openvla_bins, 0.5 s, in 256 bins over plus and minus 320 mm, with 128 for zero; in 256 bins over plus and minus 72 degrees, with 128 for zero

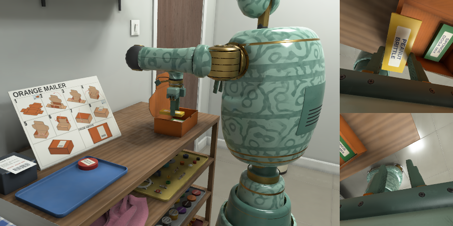R 256 -121 1612, -15 90 40, 68 -20 70, 40. L 23 -8 1408, -3 95 30, 34 -27 90, 47. Base. Camera 535, 3 -95 -30

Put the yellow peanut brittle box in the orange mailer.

128 128 128 128 128 128 93 130 147 148 128 133 129 103 128 128 128
